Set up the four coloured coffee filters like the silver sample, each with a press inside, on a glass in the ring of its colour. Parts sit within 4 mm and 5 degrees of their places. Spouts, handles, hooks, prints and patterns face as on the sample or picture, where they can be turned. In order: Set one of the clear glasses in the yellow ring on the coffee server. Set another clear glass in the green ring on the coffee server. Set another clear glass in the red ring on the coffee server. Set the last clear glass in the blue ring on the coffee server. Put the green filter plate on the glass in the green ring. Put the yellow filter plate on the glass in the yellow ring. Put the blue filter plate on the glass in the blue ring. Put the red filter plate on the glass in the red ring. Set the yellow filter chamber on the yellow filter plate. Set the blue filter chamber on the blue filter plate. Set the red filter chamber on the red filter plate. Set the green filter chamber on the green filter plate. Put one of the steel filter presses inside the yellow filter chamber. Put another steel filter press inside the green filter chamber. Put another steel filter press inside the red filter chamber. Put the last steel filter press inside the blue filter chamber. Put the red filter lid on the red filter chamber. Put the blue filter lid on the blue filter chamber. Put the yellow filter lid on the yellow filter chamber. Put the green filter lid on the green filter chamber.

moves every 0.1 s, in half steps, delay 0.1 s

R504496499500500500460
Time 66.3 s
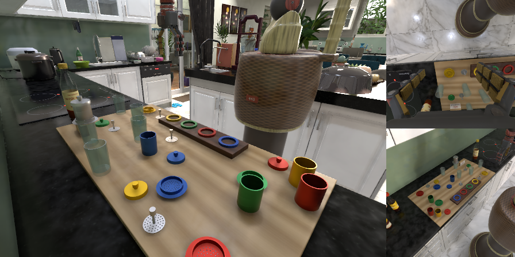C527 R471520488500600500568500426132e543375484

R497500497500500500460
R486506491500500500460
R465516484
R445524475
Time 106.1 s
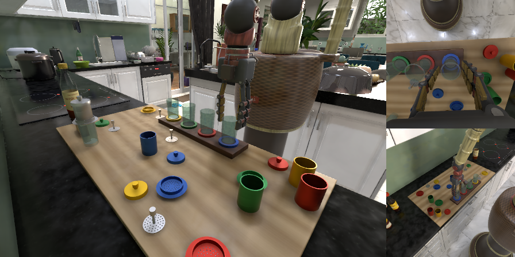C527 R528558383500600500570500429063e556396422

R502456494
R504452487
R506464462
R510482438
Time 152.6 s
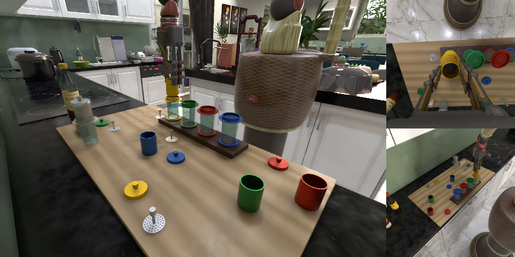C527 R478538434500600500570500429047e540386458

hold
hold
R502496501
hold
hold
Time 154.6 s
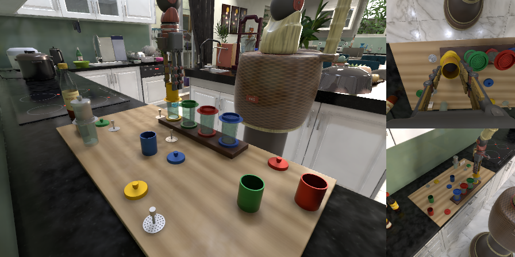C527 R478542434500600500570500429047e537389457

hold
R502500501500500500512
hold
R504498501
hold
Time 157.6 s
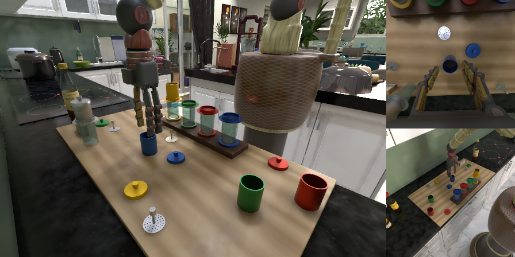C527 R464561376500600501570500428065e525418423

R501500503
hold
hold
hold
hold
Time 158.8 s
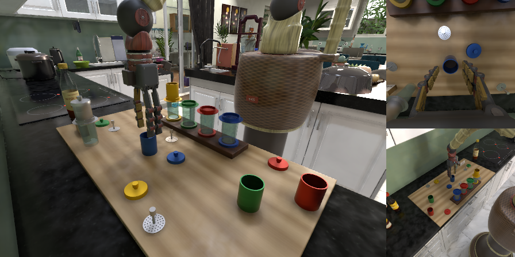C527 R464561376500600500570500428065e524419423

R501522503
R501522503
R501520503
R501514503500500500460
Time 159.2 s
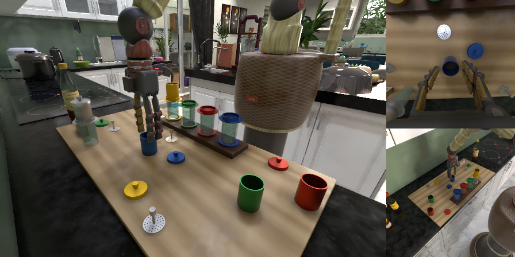C527 R464566376500600500570500428066e523422422

R501508503500500500460
R501504503500500500460
hold
hold
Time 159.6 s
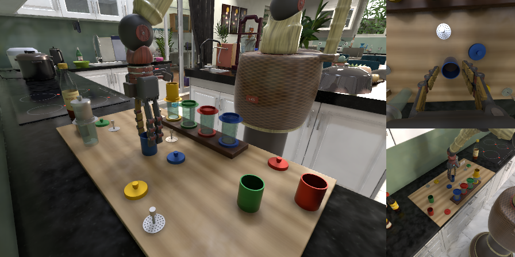C527 R464569376500600501570500428066e522424422

R501496503500500500460
R501496503500500500460
R501496503497500501460
R501496503497500501490
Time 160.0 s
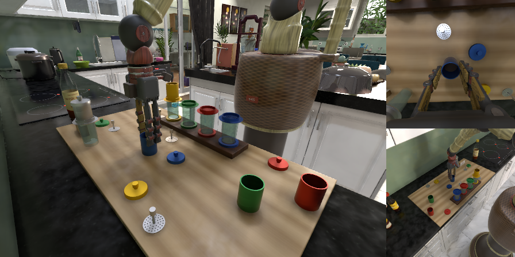C527 R464569376500600501570500428048e522424422

R501496503500500500490
R501496503500500500490
R501496503500500500500
R501496503
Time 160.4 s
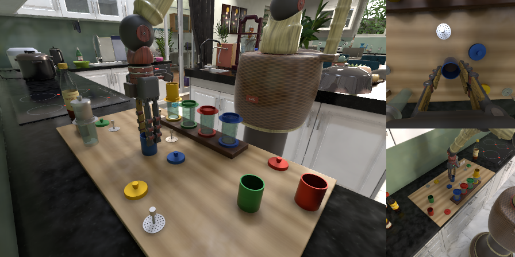C527 R464569376500600500570500428047e522424422

hold
R501494503
R501484503
R506470502
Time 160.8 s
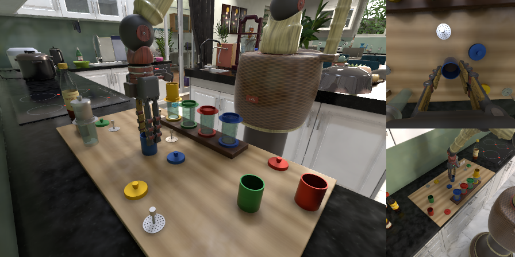C527 R464569376500600500570500428047e522424422

R520450505
R538436506
R561432508
R579438510
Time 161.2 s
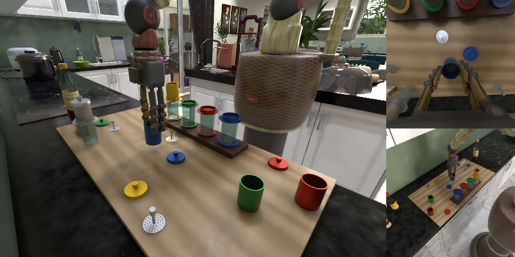C527 R470558377499600500570500428047e527415424

R589446511
R591450512
R589450511
R591450512
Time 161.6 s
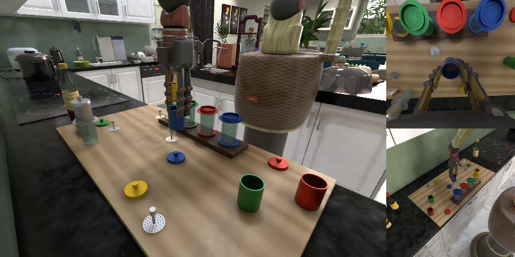C527 R491546379499600500570501429047e543397428

R593452512
R593454512
R595460513
R595466513
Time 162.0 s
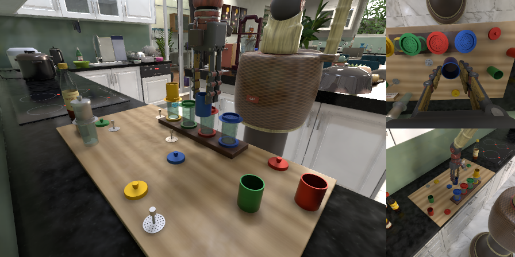C527 R509537381499600500570501429047e553389432

R587480512
R572494512
R546508507
R521516505
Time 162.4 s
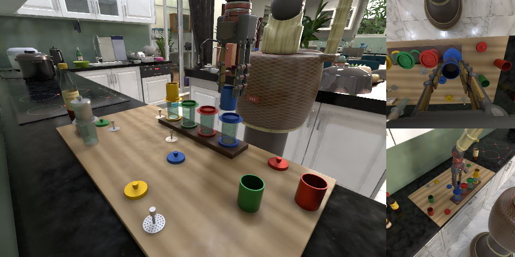C527 R527535383499600500570501429047e565382435

R508516503
R503510503
R501504503
hold
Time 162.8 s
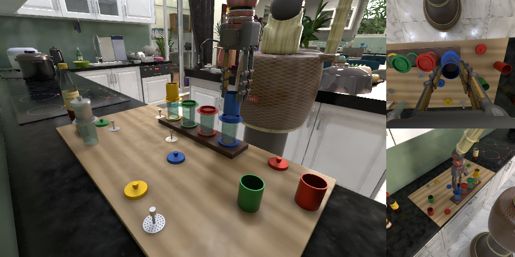C527 R528538383500600500570500428047e564384434

hold
hold
R501504504
R501512504
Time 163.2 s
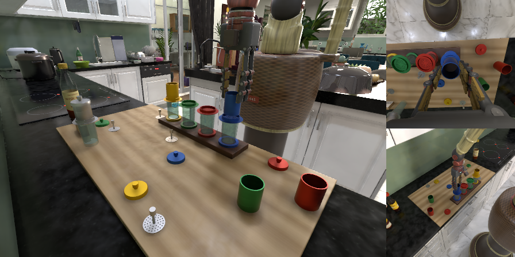C527 R528538383500600500570500429047e564384434

R501514503
R499512502
R499508504
R501504504
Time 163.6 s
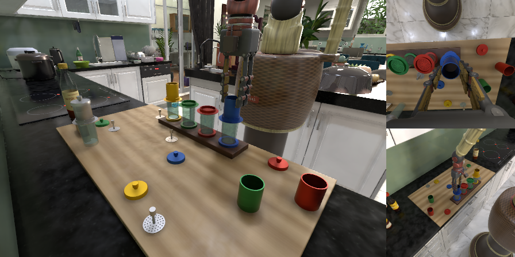C527 R528542383500600500570500429047e563386432

hold
hold
hold
R501498503500500500512
hold
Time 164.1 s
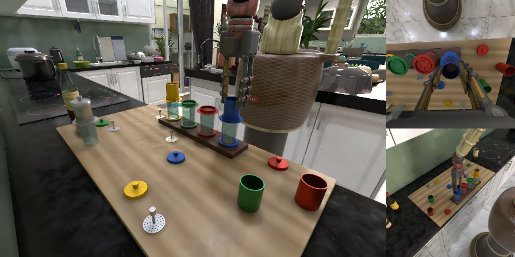C527 R528542383500600500570500429047e563386432

hold
hold
R499496504
hold
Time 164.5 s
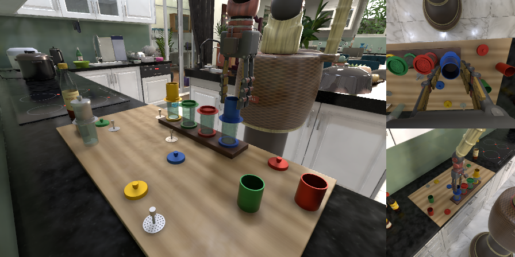C527 R528542383500600500570500429059e563386431

hold
hold
R501482503
R502466501500500500506
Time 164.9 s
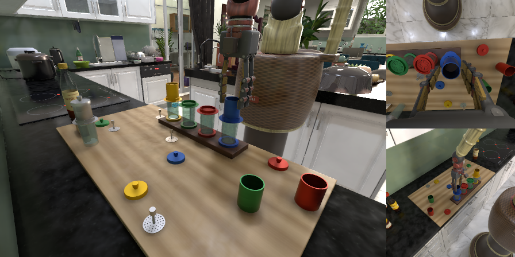C527 R528542383500600500570500429060e563386432

R506450494
R515444482
R527460456
R539484433
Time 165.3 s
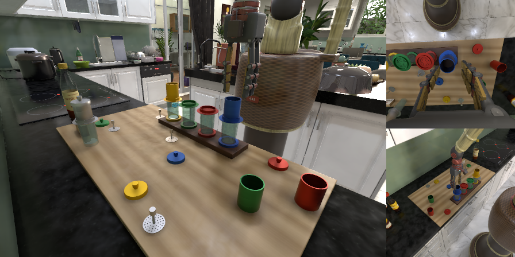C527 R530532380499600500570500428061e567382435

R549510417
R551524412
R550536414
R552540416
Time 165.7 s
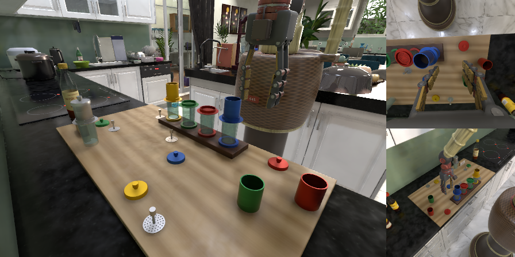C527 R541535361499600501570501428066e570386425

R552544420
R550546420
R550550420
R548550419
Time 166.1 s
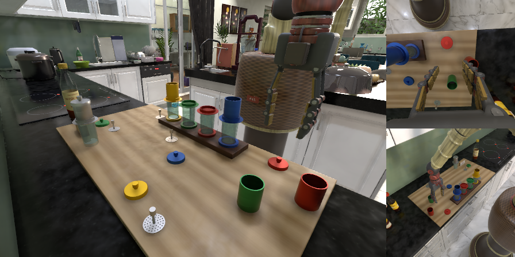C527 R552546342499600501570501428066e574396410

R544548426
R538544439
R525538462
R513528481
